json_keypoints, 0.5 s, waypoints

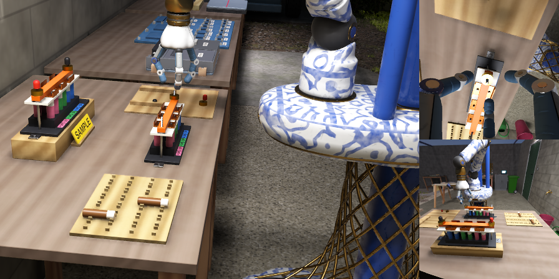R 454 12 139, 1 -2 -100, -96 27 -1, 56, tips 0 -36 146, 31 18 147, -31 18 147. Base. Camera 265 1389 557, 6 -92 -39, -99 -9 5
{"arm": {"points": [453.0, 13.5, 258.6, 490.8, 1.4, 139.1, 417.6, 22.0, 138.1], "thumb": [0.0, -36.2, 146.4], "index": [31.3, 18.1, 147.0], "middle": [-30.9, 17.8, 146.5]}, "base": [0.0, 0.0, 0.000]}

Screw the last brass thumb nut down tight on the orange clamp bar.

{"arm": {"points": [433.2, -61.2, 262.0, 464.3, -40.5, 141.7, 402.5, -85.1, 142.2], "thumb": [0.0, -36.3, 146.3], "index": [31.2, 18.6, 146.9], "middle": [-31.1, 18.1, 146.2]}, "base": [0.1, -0.3, 0.000]}
